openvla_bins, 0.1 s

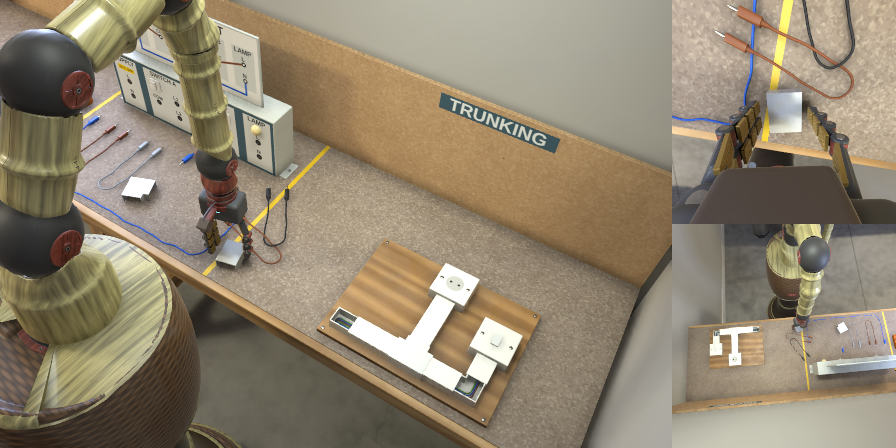R -246 54 1439, -3 65 76, 95 26 -18, 71. Base. Camera 1176, 3 -65 -76

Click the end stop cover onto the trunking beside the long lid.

127 129 129 128 128 128 119 128 128 128
